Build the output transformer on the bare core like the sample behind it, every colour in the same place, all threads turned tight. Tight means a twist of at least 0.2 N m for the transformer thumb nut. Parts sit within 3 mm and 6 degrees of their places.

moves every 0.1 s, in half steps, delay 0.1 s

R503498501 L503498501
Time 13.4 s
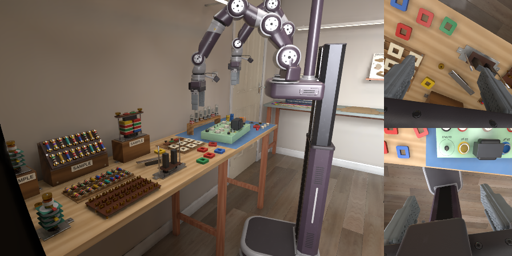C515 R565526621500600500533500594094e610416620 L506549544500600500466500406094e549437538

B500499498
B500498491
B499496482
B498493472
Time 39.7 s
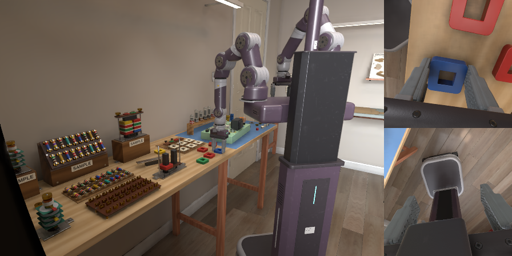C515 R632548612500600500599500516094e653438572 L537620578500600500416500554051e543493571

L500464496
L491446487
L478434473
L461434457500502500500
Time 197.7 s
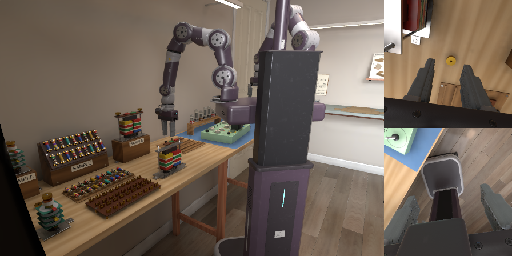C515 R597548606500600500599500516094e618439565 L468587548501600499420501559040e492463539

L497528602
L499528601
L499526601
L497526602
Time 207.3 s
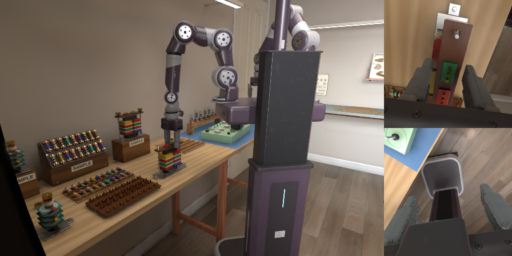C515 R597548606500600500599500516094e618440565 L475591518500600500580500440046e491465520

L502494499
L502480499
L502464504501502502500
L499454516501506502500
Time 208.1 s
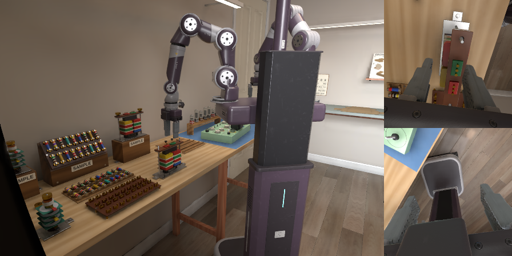C515 R597548606500600500599500516094e618440565 L473580526499600500573501432046e497457526

L481522605502538499500
L482526607502540499500
L482528607502540499500
L481528605503538501500
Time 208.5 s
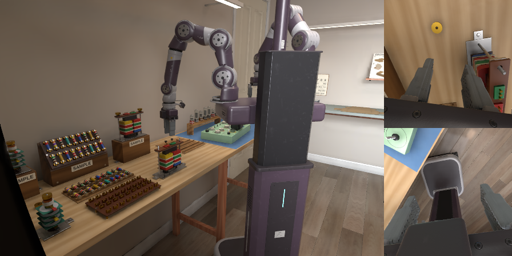C515 R597548606500600500599500516094e618440564 L469585548500600499551499414034e493462541

L483528605503538501500
L484528606503538501500
L482528607503540501500
L481528605503540501500
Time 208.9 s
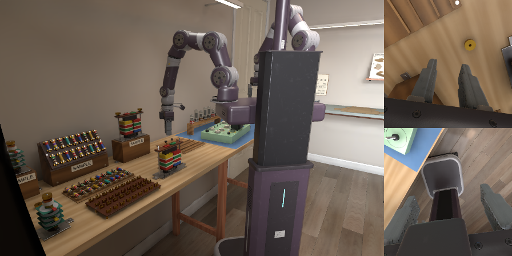C515 R597548606500600500599500516094e618440564 L465591572500600499525499403034e490470556

L481528605503538501500
L481528605503538501500
L481530605502538499500
L483532605502538499500
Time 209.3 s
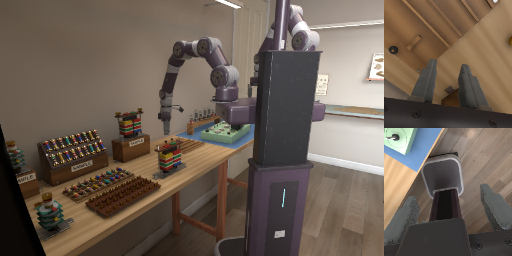C515 R597548606500600500599500516094e618440564 L460598595499600499495499400034e489481570

L483534600503536501500
L485546581503528501500
L489556559503518501500
L495548534
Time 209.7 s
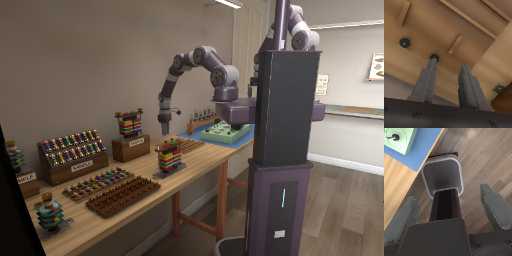C515 R597548606500600500599500516094e618439564 L457606616500600499470499404034e488497581

L499534516
L500518504503502501500
hold
L502498499
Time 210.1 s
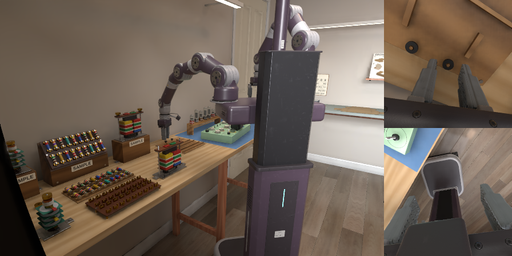C515 R597548606500600500599500516094e619439564 L456614621500600499467499406034e487506583

hold
hold
L504502498
L504506498
L504508498
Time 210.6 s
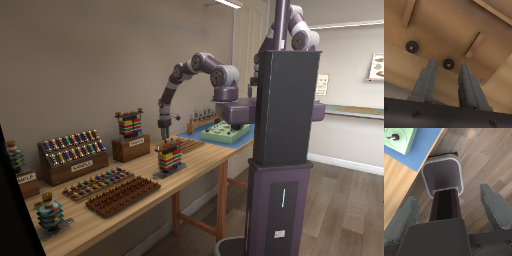C515 R597548606500600500599500516094e618439564 L456615621500600500466500406034e488507583

L504506498
L504506498
L501506497
L501506497
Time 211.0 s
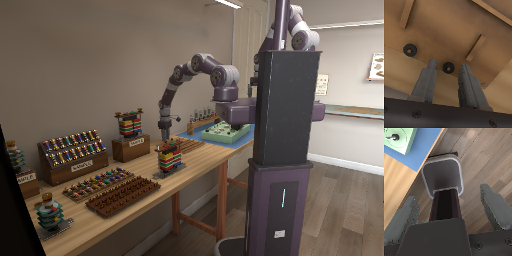C515 R597548606500600500599500516094e618439564 L456617621500600500466500406034e488508584

L502506499
L502504499
hold
hold
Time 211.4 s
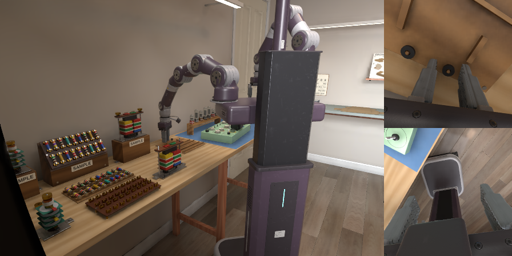C515 R597548606500600500599500516094e618439564 L456618621500600500466500406034e487510584

L504496498500498500475
hold
hold
hold
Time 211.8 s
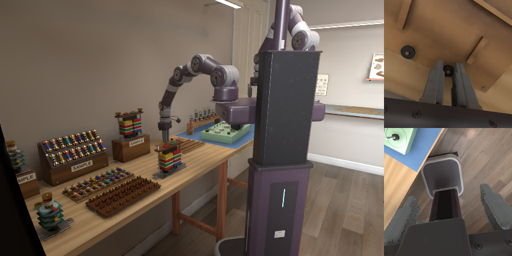C515 R597548606500600500599500516094e618439564 L456618621500600500467500406016e487510584

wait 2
L502482499
L502464495
L502448481500498500500
L504442462500494500500
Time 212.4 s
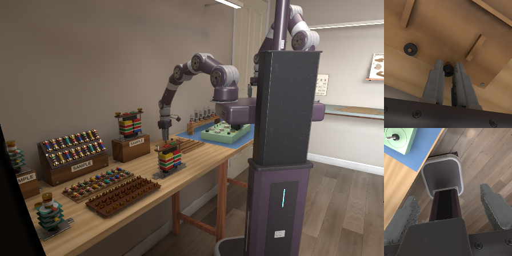C515 R597548606500600500599500516094e618439564 L456615620500600500467500406016e488506583

L506448435498490501500
L505460411497486499500
L504466400499484498500
L506468399499482498500
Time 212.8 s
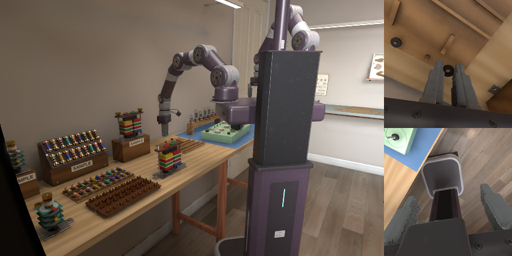C515 R597548606500600500599500516094e618439564 L456604608499600501474500404016e487491576

L507468398497482499500
L507468396498484501500
L505470397498484501500
L506470399497484499500
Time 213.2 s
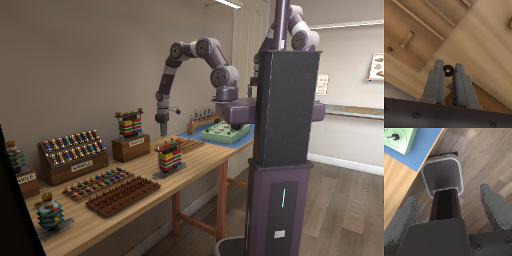C515 R597548606500600500599500516094e618440564 L457598586499600501486501401016e486479564

L506470399497484499500
Re500498500 L505468397497482499500e507466434
L505468397499482498500
L507468398500484500500
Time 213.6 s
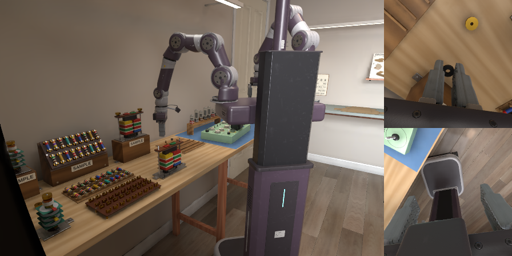C515 R597548606500600500599500516094e618439565 L457591564499600501499501400016e486471550

L506470399498484501500
L506470399497482499500
L506470399497482499500
L506470399497484499500
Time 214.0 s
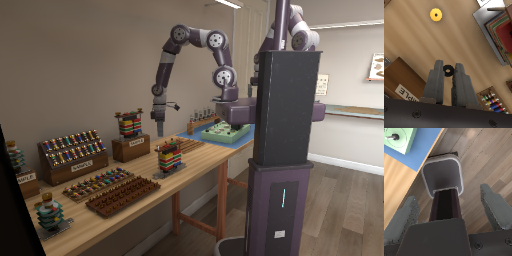C515 R597548606500600500599500516094e618439565 L458585542499600501512501401016e489464536

L505474397497484499500
L505478397497482499500
L503486398497482499500
L504494400497484499500
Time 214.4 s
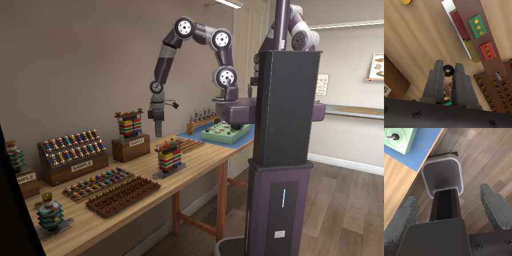C515 R597548606500600500599500516094e618439565 L458580523499600501523501403016e492460522

L503498411497486499500
L504502431498488501500
L503510456498492501500
L501516479
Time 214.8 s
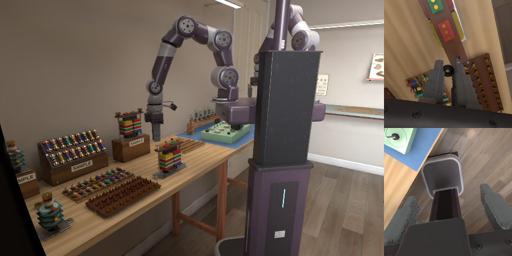C515 R597548606500600500599500516094e618439565 L459579501500600501535501406016e492460512

L502512495
hold
hold
hold
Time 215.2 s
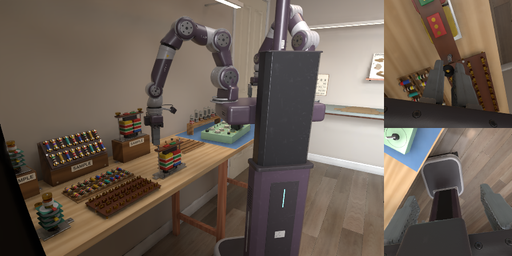C515 R597548606500600500599500516094e618439565 L459581499500600500536500407016e491462510

L502498499
hold
L505500502
L511500504499498498500
L513498505
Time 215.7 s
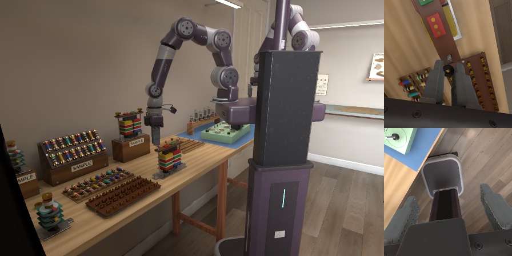C515 R597548606500600500599500516094e618439565 L459582499500600500536500407016e491462510

L513498505500500500500
L510504502
L504508500
L502508499
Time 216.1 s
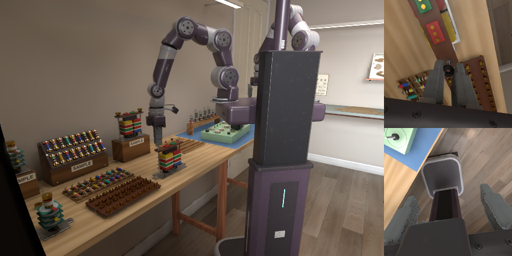C515 R597548606500600500599500516094e618439565 L461582499500600500537500407016e492462510

L501508502
L503508501
L503508501
L502508499
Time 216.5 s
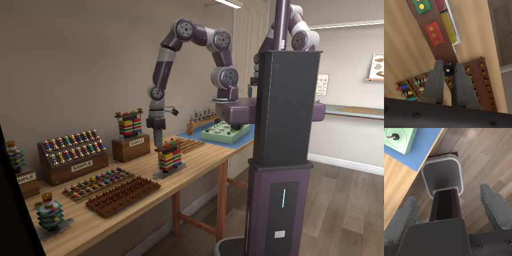C515 R597548606500600500599500516094e618439565 L461584499500600500537500407016e490464510

L502508499
L502508499
L503508501
L502508499
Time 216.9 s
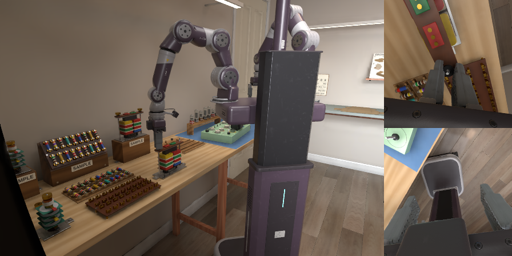C515 R597548606500600500599500516094e618439565 L461587499500600500537500407016e489466509

L502508499
hold
L502498499
hold
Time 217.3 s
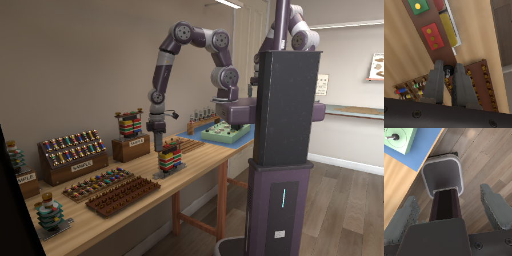C515 R597548606500600500599500516094e618439565 L461588499500600500537500407016e488467509

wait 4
L502498499500500500517
hold
hold
hold
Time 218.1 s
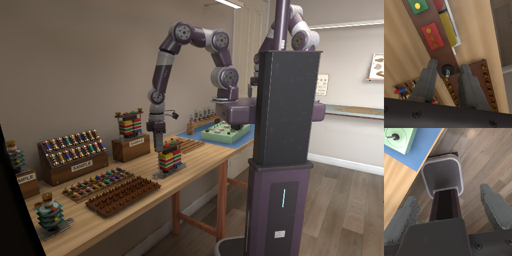C515 R597548606500600500599500516094e618439565 L461588499500600500537500407033e488467509

hold
L503486501
L503470501
L503454510
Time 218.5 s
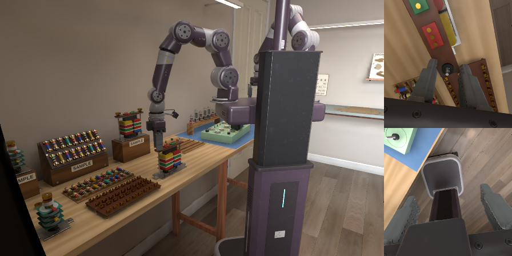C515 R597548606500600500599500516094e618439565 L461586499500600500537500407033e489466509

L504444521500504500500
L503456543500508500500
L504480572500514500500
L503502592500518500500
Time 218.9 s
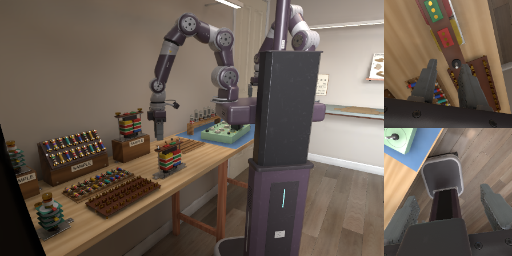C515 R597548606500600500599500516094e618439565 L461577506500600500533500406033e494458514

L503514601500518500500
L505520605502518499500
L505524605502520499500
L504524603503520501500
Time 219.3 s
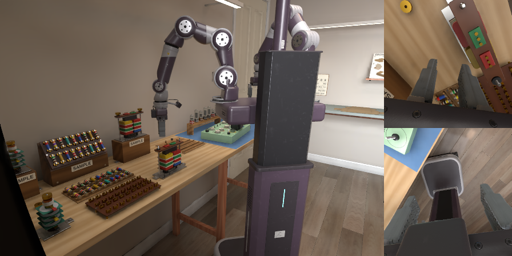C515 R597548606500600500599500516094e618439565 L462580528500600499519499402033e493459526

L505524605503520501500
L505524605503520501500
L505524605503520501500
L505524605503520501500
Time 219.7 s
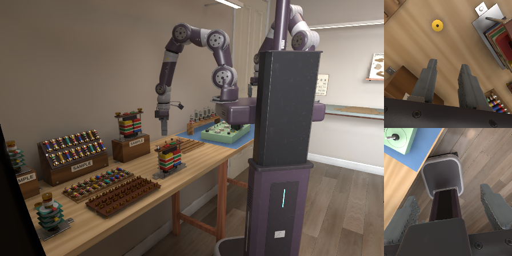C515 R597548606500600500599500516094e618439565 L463585548500600499506499400033e490463541

L503524606502520499500
L503524606504520498500
L505524605504518500500
L505524605503518501500
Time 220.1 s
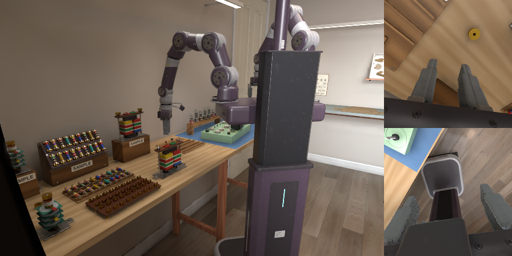C515 R597548606500600500599500516094e618439565 L463591574500600499490499401033e490470556

L505524605502520499500
L503524606503520501500
L503524606503520501500
L505524605503520501500
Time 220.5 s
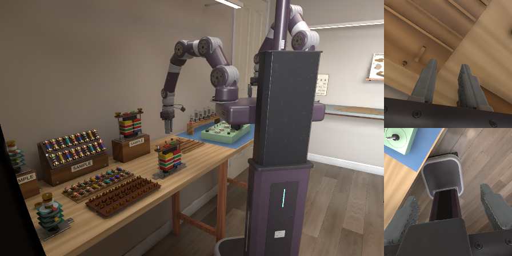C515 R597548606500600500599500516094e618439565 L464597597500600499475499403033e491479570

L505524605503520501500
L504528603502518499500
L503532601502518499500
L503542583503516501500
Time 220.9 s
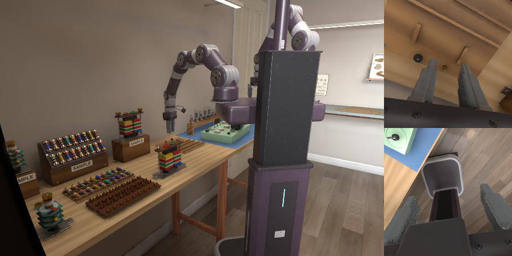C515 R597548606500600500599500516094e618439564 L465602620500600499462499408033e493491582

L503552564503510501500
L502548539
L503538519503502501500
L502522508
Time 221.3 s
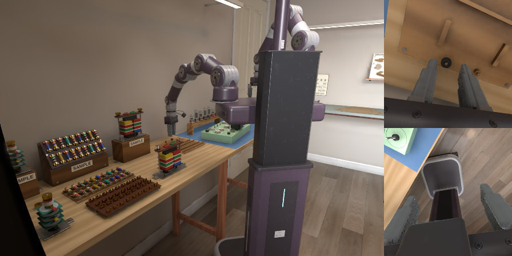C515 R597548606500600500599500516094e618439564 L465613632500600499456499410033e494507589

hold
hold
hold
L501500497
L501502497
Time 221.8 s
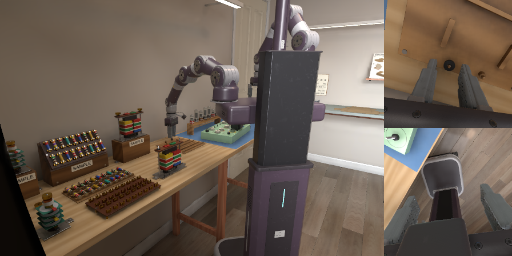C515 R597548606500600500599500516094e618439564 L465615633500600500456500410033e494510590

L503504496
L503506496
L502508495
L501506497
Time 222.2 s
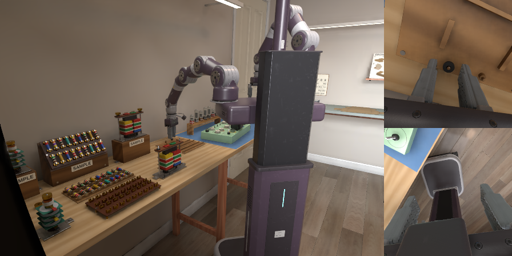C515 R597548606500600500599500516094e618439564 L465616633500600500456500410033e494512590

L502506499
L502506499
L501504497
hold
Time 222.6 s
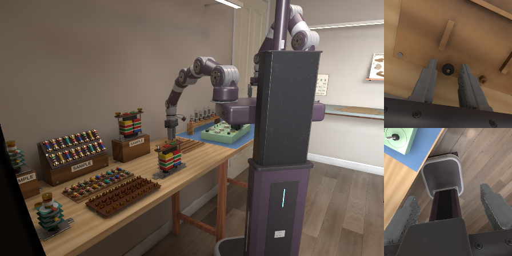C515 R597548606500600500599500516094e618439564 L465618633500600500456500410033e494513590

L502498499
L504498498503500501475
hold
L502498499500500500500
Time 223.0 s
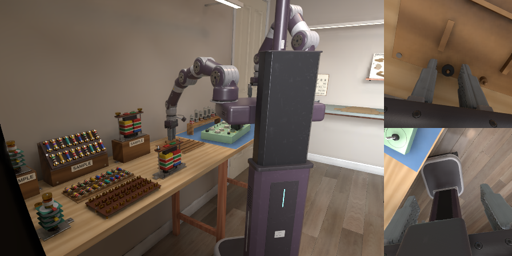C515 R597548606500600500599500516094e618439564 L465618633500600500456500410033e494513590

hold
hold
hold
L501480497
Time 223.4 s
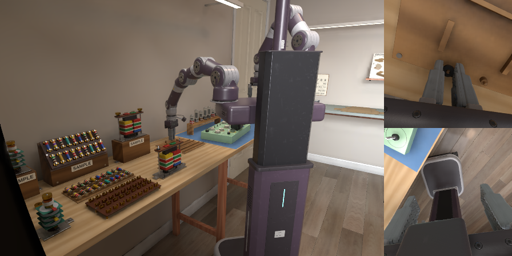C515 R597548606500600500599500516094e618439564 L465618633500600500456500410016e494514590

L502462495
L506444477500494500500
L511436454500486500500
L514442428498476501500
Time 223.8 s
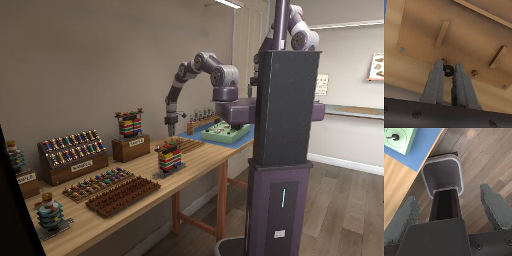C515 R597548606500600500599500516094e618439564 L465610630499600501459501409016e494505588

L517454404497468499500
L519460395499466498500
L519462395499466498500
L519462395497466499500
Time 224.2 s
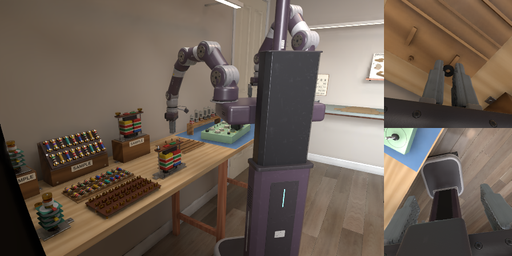C515 R597548606500600500599500516094e618439565 L469600610499600501481501402016e494487579

L519462395497466499500
L519462395497466499500
L519462395497464499500
L519462395497464499500
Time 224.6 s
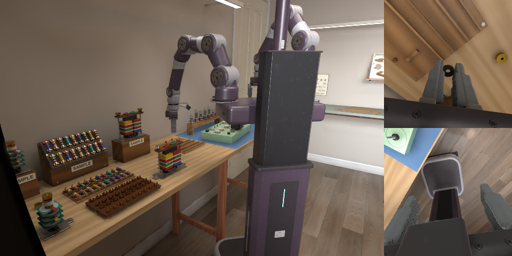C515 R597548606500600500599500516094e618439565 L472592587499600501506501400016e495473567

L519462395499466498500
L519462395499466498500
L520464396497466499500
L521468394497464499500e523464433
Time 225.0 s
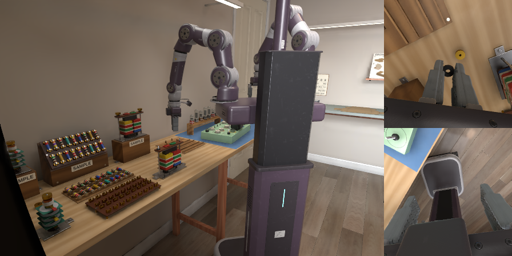C515 R597548606500600500599500516094e618439565 L476584565500600501532501405016e497462552

L519472395498464501500e523468430
L520480392497464499500e519478435
L519488395497464499500
L516496407497468499500
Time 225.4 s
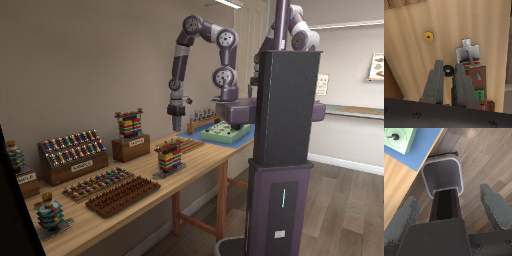C515 R597548606500600500599500516094e618439565 L479579542500600502556501417016e502456537

L514502424497474499500
L509512451497484499500
L505518475
L502512490498498501500
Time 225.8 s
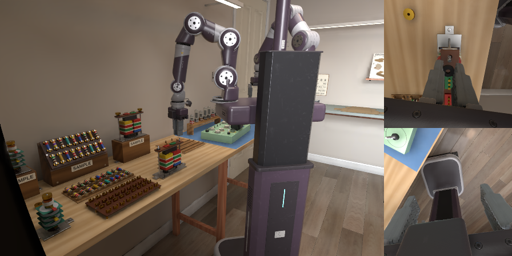C515 R597548606500600500599500516094e618439565 L481580528500600501569501427016e502455527

hold
hold
hold
L504498503
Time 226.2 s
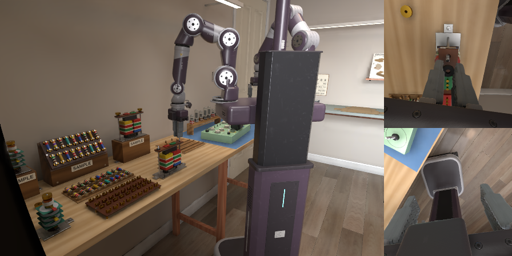C515 R597548606500600500599500516094e618439565 L481581527499600500569500428016e501457527

L505500506499500498500
L506500508
L506500508
L508502507
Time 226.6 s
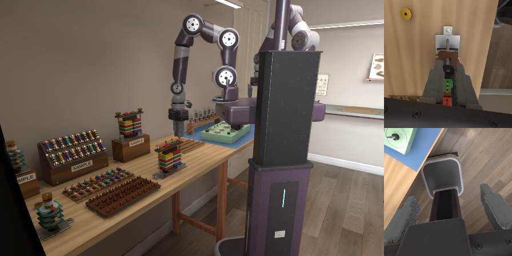C515 R597548606500600500599500516094e618439565 L482582528500600500569499428016e501457528

L506504504
L503506501
L500508500
L502510499
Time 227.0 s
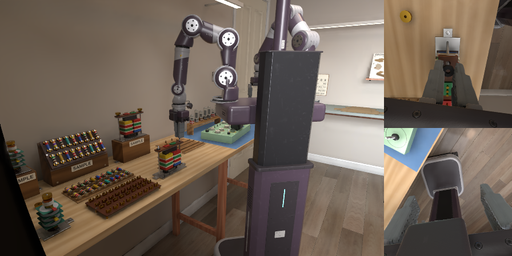C515 R597548606500600500599500516094e618439565 L483583529500600500569500428016e500457528

L502510499
L500508500
L500508500
L502508499
